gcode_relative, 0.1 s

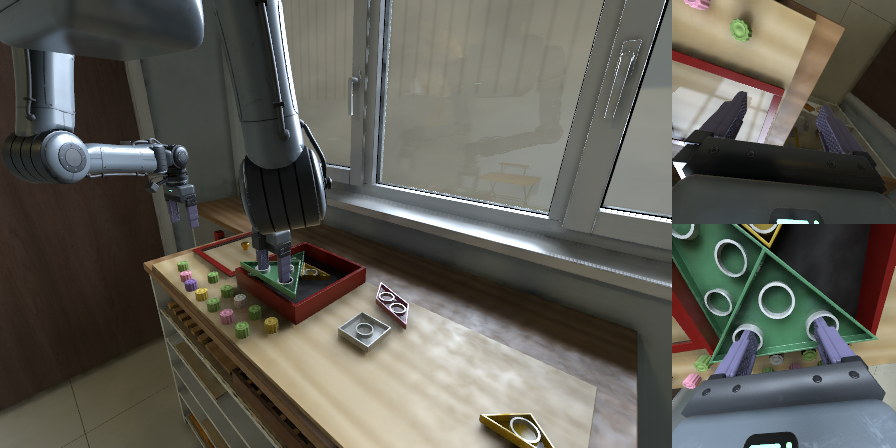R 248 -59 823, 0 0 -100, -16 -99 0, 77. L 270 360 870, 0 0 -100, 0 100 0, 94. Base. Camera -236 -567 1206, 79 51 -35, 55 -84 1

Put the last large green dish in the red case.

T1 G91 G1 X-0.7 Y0.2 Z-6.3 A0.0 B0.0 C0.0 S37.1
